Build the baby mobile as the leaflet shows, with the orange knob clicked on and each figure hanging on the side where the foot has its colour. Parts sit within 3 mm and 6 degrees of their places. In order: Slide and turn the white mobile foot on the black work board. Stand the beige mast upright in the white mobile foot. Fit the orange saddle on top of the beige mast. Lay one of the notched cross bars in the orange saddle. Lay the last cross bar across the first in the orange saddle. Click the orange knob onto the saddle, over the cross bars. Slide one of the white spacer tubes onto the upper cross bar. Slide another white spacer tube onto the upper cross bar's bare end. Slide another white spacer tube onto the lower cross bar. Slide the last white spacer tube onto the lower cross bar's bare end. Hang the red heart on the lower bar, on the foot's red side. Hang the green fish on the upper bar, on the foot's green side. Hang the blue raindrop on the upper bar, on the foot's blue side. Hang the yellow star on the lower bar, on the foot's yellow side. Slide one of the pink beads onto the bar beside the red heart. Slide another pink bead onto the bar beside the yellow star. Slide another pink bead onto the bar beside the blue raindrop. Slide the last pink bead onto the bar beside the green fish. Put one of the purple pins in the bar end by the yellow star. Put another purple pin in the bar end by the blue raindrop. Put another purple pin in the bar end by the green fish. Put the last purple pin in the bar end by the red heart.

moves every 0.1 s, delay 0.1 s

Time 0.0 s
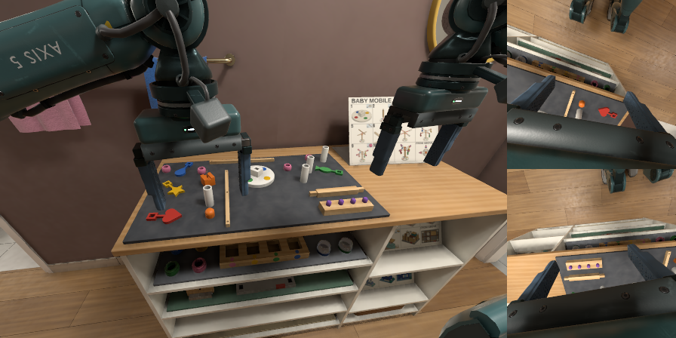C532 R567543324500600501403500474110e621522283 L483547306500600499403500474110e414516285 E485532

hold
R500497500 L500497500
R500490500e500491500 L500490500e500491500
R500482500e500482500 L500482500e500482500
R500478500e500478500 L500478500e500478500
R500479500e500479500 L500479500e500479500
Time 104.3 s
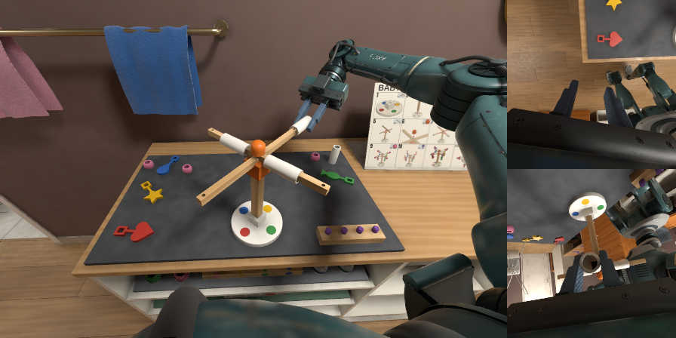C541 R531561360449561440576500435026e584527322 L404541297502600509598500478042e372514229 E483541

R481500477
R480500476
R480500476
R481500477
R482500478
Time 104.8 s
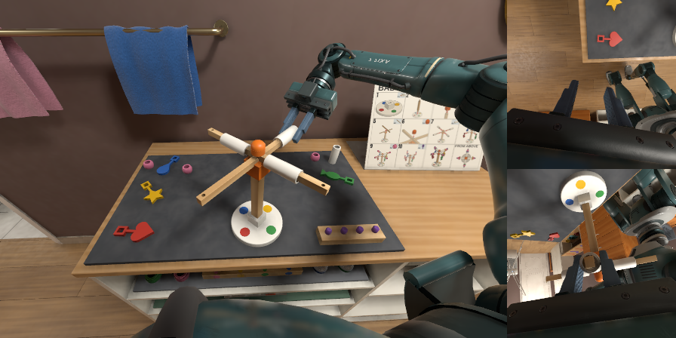C541 R520561347449561440576501435026e591526319 L404541297502600509598500478042e372514230 E483541

R486500483
R491500489e501497499
R496500495e500496499
hold
hold
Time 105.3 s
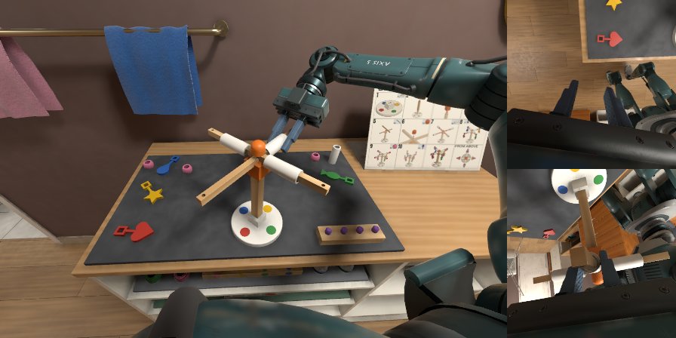C541 R513561340448561440576501435026e593524318 L404541297502600509598500478042e372514230 E483541

hold
R500500500500500500516
hold
hold
hold
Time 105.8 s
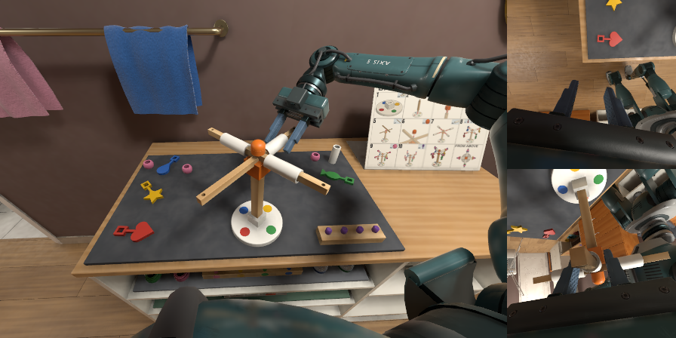C541 R513561340448561440576501435042e593524318 L404541297502600509598500478042e372514230 E483541

hold
hold
R506492508
R513484515
R515482516501499499500
R515484515503499497500
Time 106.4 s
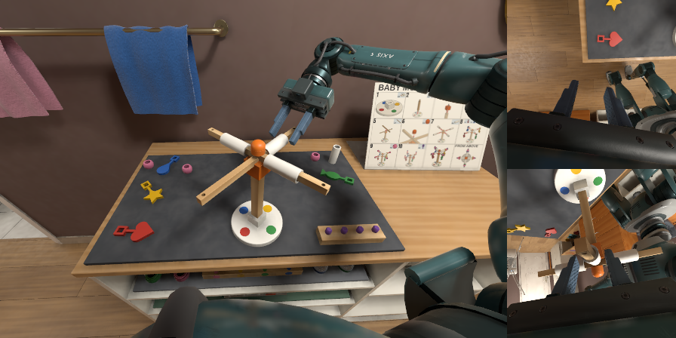C541 R517556344448561440576501435042e592523318 L404541297502600509598500478042e372514230 E483541

R518484515508500493500
R524483516513499489504
R534484522519497485500
R544485530524496481500
R550491537527495480500e500478491
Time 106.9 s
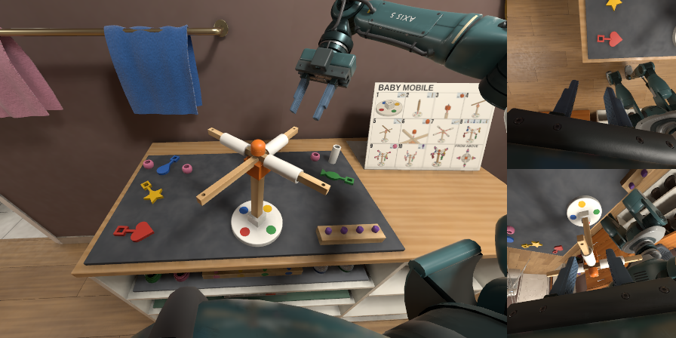C541 R532547354465583456578501438046e591516316 L404541297502600509598500478042e372514230 E483541

R551498540527493480500e502482491
R552504543528491480500
R551508545529490482500
R547512545528488484500
R541513541526488486500
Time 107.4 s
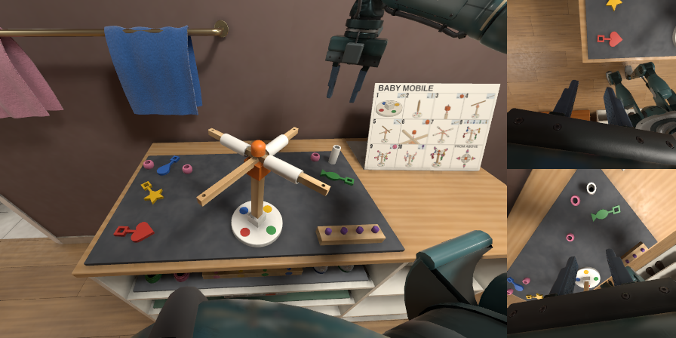C541 R560548377501600503587501451046e594509312 L404541297502600509598500478042e372514229 E483541

R532511534522489489500
R521508524516491493500
R510505512509495497500
hold
hold
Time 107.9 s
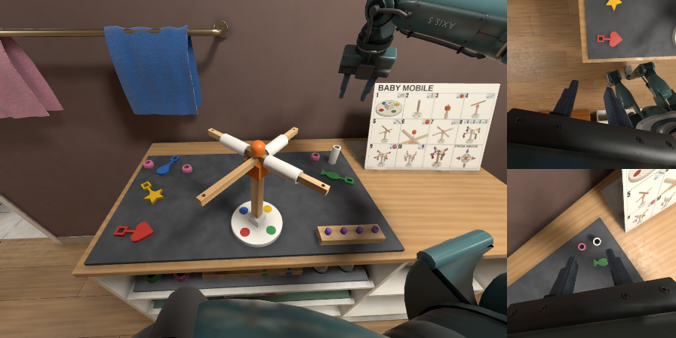C541 R572552390512594532593500464046e601513308 L404541297502600509598500478042e372514229 E483541

hold
hold
B497504500
B492512500
R499499499 B487520500
B483525501
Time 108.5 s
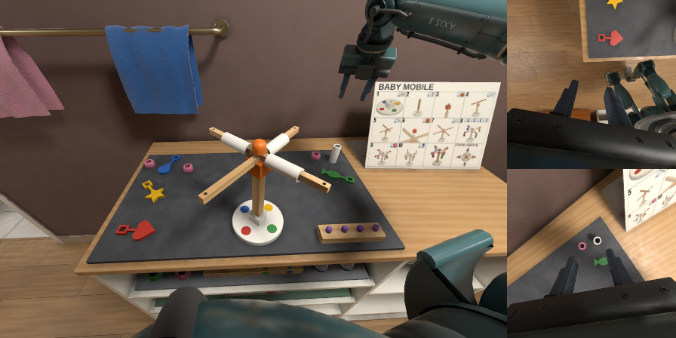C542 R572553390512594533593500465046e601513307 L404541297502600508598500478042e371514229 E483541

B481529501
B480531501
B480530500
B482526500
B486521500
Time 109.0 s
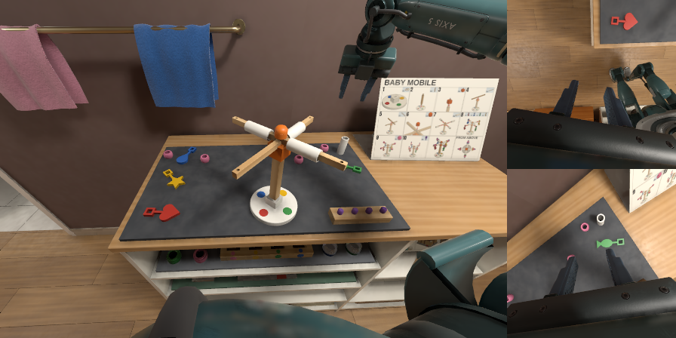C541 R572552390512594533593500465046e602513308 L404541297502600509598500478042e372514230 E483541

B491514501
B496506501
hold
R501501501500500500500
hold
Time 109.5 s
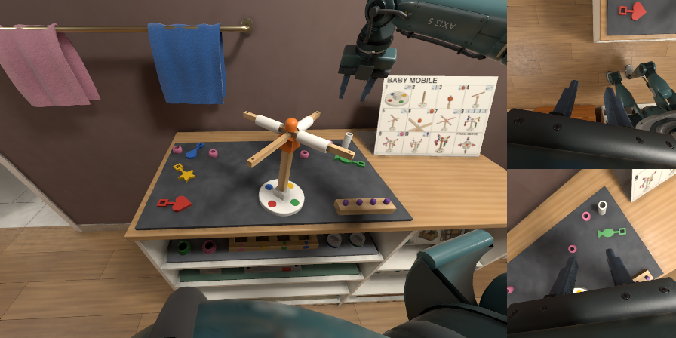C541 R572552390512594533593500464046e602513308 L404541297502600509598500478042e372515230 E483541

hold
R505511504504499499500
R512524510508498497500
R519538516512497496500
R522546520515496495500
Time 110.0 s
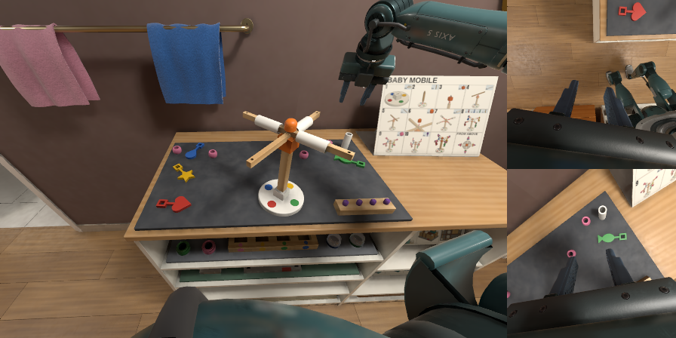C541 R574557392514591539594500466046e604516306 L404541297502600509598500478042e372514230 E483541

R524549522517495495500
R524551522518495495500
R524549521518496495500
R523546520517496496500
R518538516514496497500
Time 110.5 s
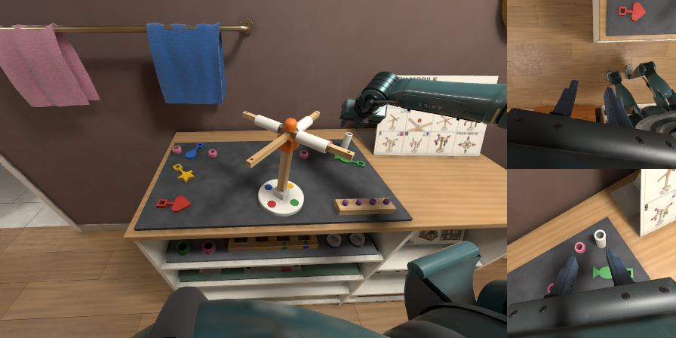C541 R586581402518576563596500473046e612529302 L404541297502600509598500478042e372514229 E483541

R512526511510497498500
R506513505
R502504501502499499500
hold
hold
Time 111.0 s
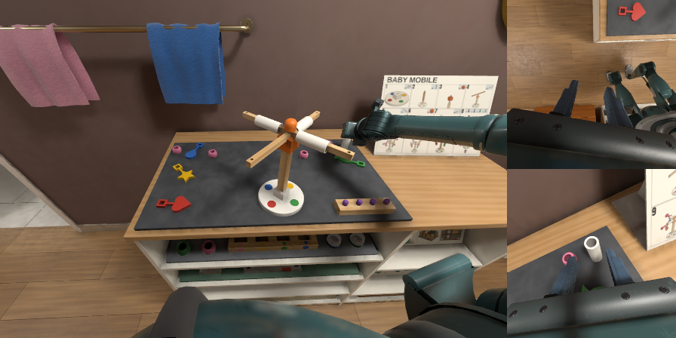C541 R593596409517562577598500479046e613535302 L404541297502600509598500478042e372514229 E483541

hold
hold
R501500501
hold
R500500501
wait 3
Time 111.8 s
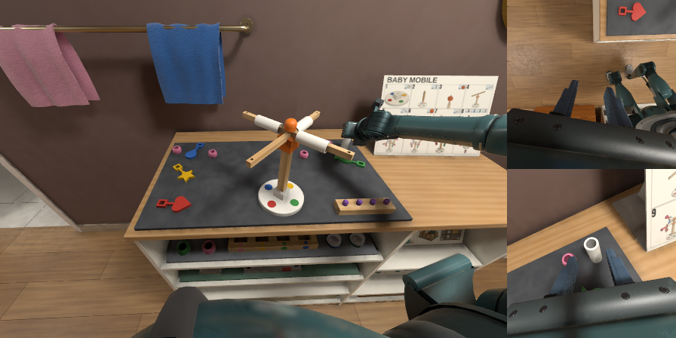C541 R593596409517562577598500479046e613535303 L404541297502600509598500478042e372514229 E483541

R503506507
R505512514501501500500
R505515517
R504513516e490510511
R503512515
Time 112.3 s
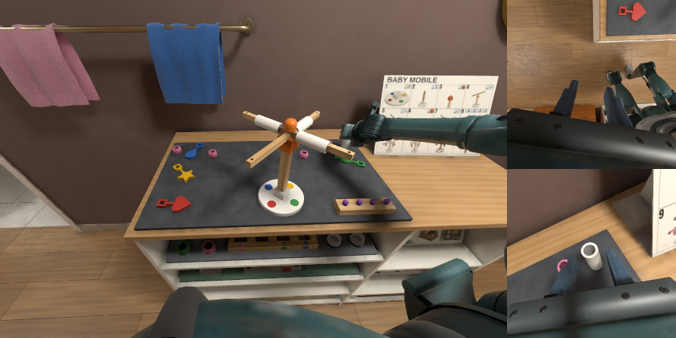C541 R595601415518561577598500478046e609537307 L404541297502600509598500478042e372514229 E483541

R503511513
R501506508
hold
R501499500
hold
R500500500500500500460
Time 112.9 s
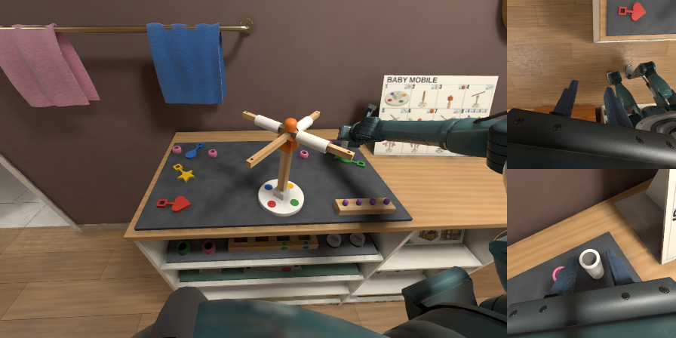C541 R596604419518561577598500478046e605540311 L404541297502600509598500478042e372514230 E483541

R500500500500500500460
R500500500500500500460
R500500500500500500466
hold
hold
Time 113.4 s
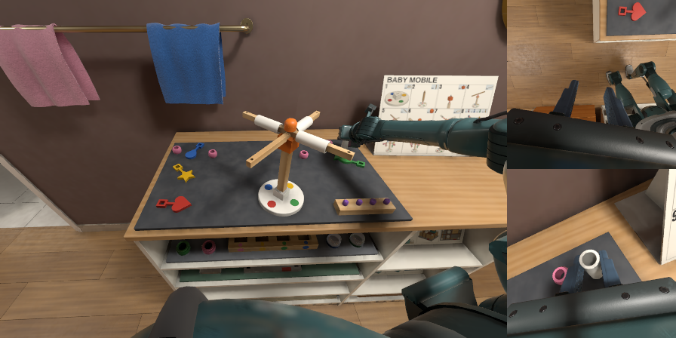C541 R596604419518561577598500478026e605540311 L404541297502600509598500478042e372514230 E483541

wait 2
R500488500
R499474499
R496461497499499500500
R492452496498498500500
R488448492497498500500e508481490
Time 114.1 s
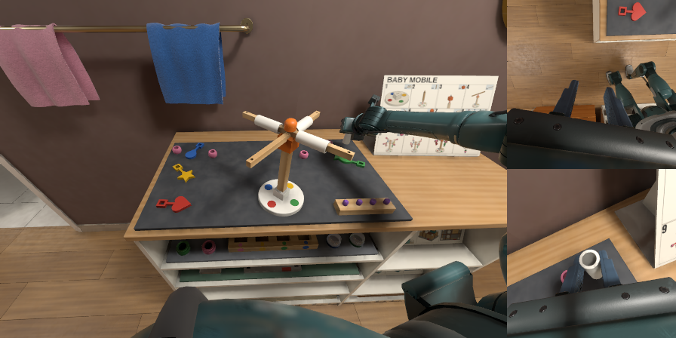C541 R595594419517561577598500478026e607536308 L404541297502600509598500478042e372514229 E483541

R483446489497496501500e507481491
R480448485496494501500e507484490
R477450482494492501500e505487492
R474454478493491501500e504487492
R470456475492489500500e501486495
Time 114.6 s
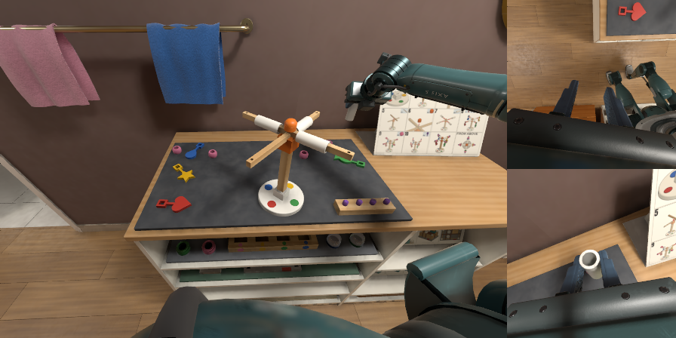C541 R587568413511566574599500486026e611528303 L404541297502600509598500478042e372515230 E483541

R468459472491487500500e500485495
R465462469490485500500
R463467466490484499500
R461470464489482498500
R461474462488481497500
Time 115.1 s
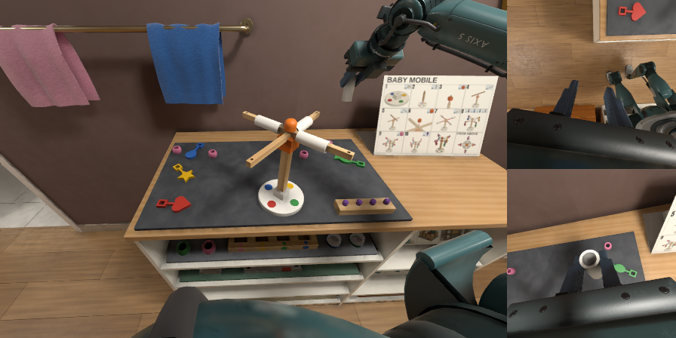C541 R568543396492578562599500513026e611520301 L404541297502600509598500478042e372514229 E483541

R460477460488481497500
R459480459488479496500
R459483458487478494500e482480508
R459486457487478493500e479478508
R459489456488477492500e477480509
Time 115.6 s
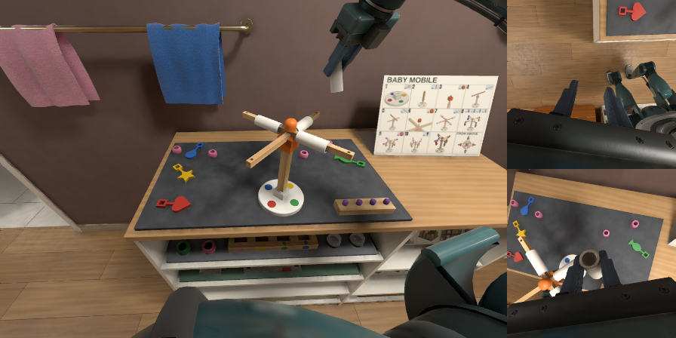C541 R546531373480591537587499550026e605511303 L404541297502600509598500478042e372514229 E483541

R459492456488476491500e474482511
R460495456489475489500e471482512
R459499456490474488500e467482512
R461501457491474487500
R462503457492473486500
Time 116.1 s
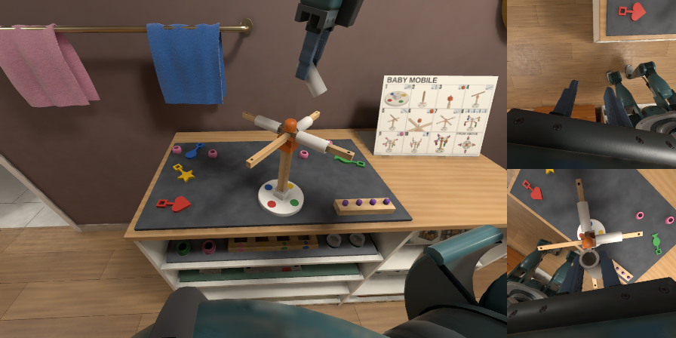C541 R523527349488599509555499584026e590501309 L404541297502600509598500478042e372514229 E483541

R462506458494472485500e458481505
R464510460496472484500e455473496
R467512463497472484500e454473491
R469515466499472485500e453477489
R470519469501472485500e453484491
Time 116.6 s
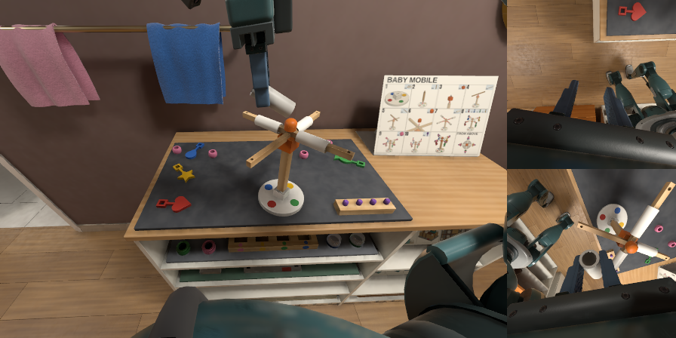C541 R503531326516599500504499600026e566489309 L404541297502600509598500478042e372514230 E483541

R473523474503473485500e454488490
R476528478504472485500e454490487
R480532483506473486500e458497489
R484535489507474488500e464504495
R490538497507476490500e472508499
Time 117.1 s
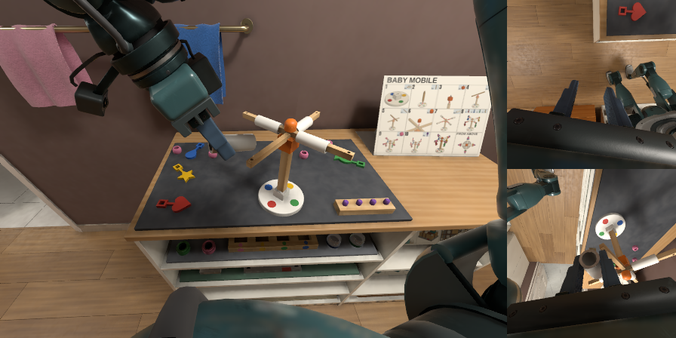C541 R489545313540589522452500588026e541482303 L404542297502600509598500478042e372515230 E483541

R495539502507479492500e478509501
R499534505505485495500e485509503
R501526506503489497500
R502514504502494499500
R501504501
